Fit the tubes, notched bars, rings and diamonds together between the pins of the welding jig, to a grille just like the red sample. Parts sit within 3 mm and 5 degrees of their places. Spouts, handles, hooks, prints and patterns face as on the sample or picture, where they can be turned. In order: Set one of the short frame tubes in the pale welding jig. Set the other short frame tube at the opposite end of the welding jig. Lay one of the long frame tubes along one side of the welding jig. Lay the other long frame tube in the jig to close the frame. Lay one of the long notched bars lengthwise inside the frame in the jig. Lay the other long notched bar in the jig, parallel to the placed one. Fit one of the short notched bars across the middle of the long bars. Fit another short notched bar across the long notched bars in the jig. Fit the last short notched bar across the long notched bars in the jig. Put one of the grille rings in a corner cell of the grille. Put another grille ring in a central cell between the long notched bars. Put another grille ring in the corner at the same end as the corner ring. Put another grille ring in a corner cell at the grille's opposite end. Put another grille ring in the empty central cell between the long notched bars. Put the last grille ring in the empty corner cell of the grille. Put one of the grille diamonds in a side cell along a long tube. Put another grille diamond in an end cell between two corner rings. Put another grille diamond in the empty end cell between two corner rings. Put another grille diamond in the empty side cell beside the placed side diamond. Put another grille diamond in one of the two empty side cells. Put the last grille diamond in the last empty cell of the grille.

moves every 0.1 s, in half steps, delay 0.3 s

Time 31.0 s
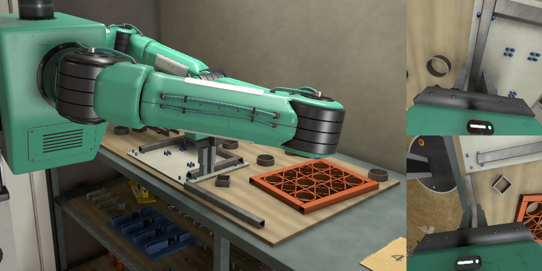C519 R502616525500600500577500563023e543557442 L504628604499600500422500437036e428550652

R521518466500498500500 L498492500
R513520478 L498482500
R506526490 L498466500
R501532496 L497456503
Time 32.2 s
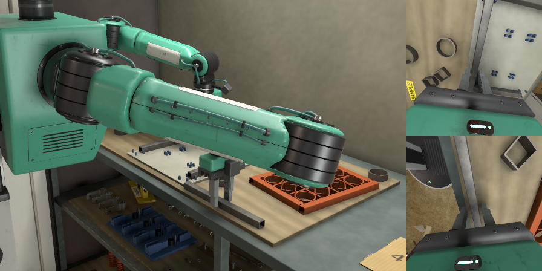C519 R510630513500600500577500564024e538562425 L497617614500600500422500437020e416545657

Re503496503 L436492592e417494514
R498498499 L436498592e422502511
R498494499 L438500591e421498507
R500486498 L437504589
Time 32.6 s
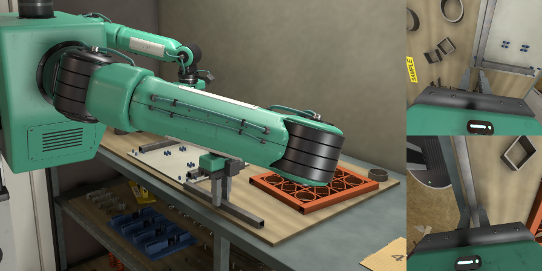C519 R510630513500600500577500564019e538562425 L484614633500600500422500437020e397543663

R500472498 L443508580
R500460498 L453508567502500500500
R498458499 L466514547
R500462500 L477514532
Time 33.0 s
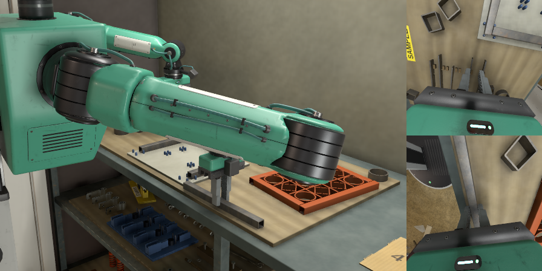C519 R510629513499600500577500564019e538560425 L471614653500600500422500437020e380543664

R500474498 L489508515
R500482498
L500498498
hold
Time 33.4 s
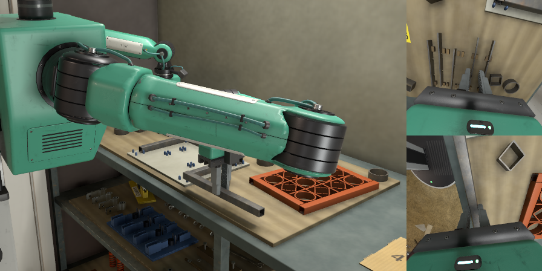C519 R510621513500600500577500564019e538557425 L463617664500600500422500437020e372544664

hold
hold
hold
R499498496 L501498496
hold
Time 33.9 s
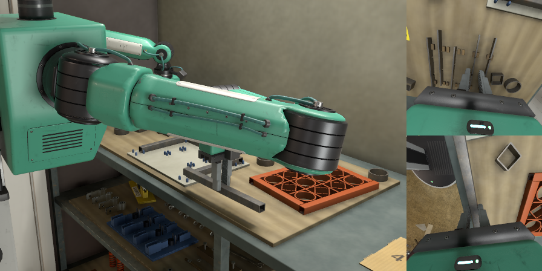C519 R510619513500600500577500564019e538556425 L463618665500600500422500437020e371544664

hold
hold
R489488515 L495512503
R475480533 L492526508
R462478555 L490534511
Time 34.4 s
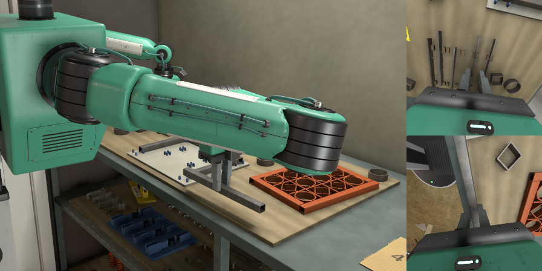C519 R510619512500600500577500564019e538556424 L463618664500600500422500437020e372544664

R449480570 L492534508
R442482582502502500500e521504618 L495530503
R437484587e513500631 L498526500
R435488590 L498522499
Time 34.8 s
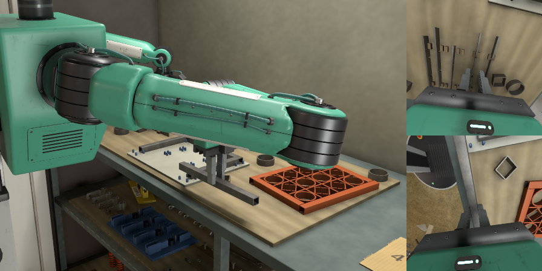C519 R506617519500600500577500564019e541557433 L462622666500600500422500437020e372546664

R433494590500500500500 L498520499
R433498588 L499512496
R433502588 L499506496500500500480
R435504590
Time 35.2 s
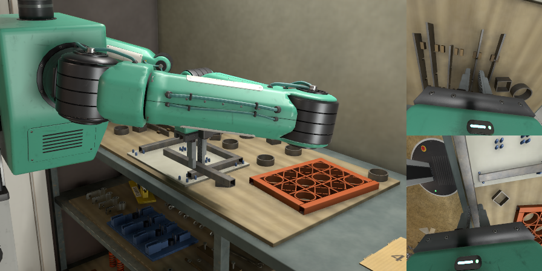C519 R493614537500600500577500563019e544558460 L462628667500600500422500437020e372548664

R437508587
R445512577502502500500
R454516563
R466518545
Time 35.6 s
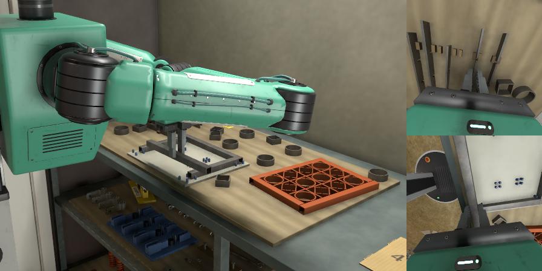C519 R479615557500600500577500563019e539561486 L462631667500600500422500437004e372549664

R476516528
R489510513 L499492496
L499484496
L499470496
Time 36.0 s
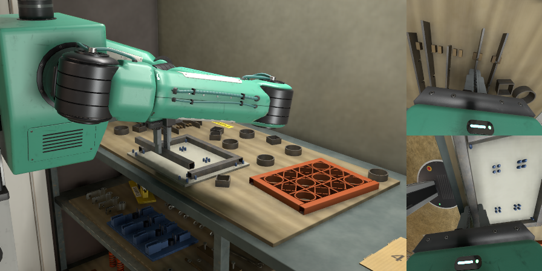C519 R469619571500600500578500563019e532563503 L462631667500600500422500437004e372549664

L499460496e498486500
L499456496e498484500
L500460498e498486500
L500472498e500494500
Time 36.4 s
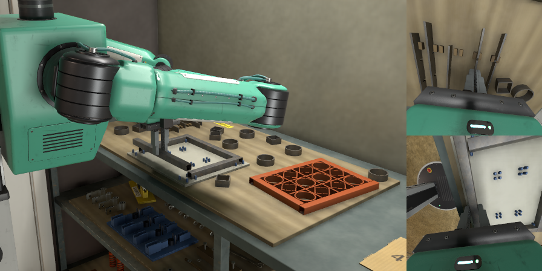C519 R468620573500600500578500563019e531565505 L462628667500600500422500437004e372548664

L500482498e500498500
R500496498 L500490498e504498501
hold
hold
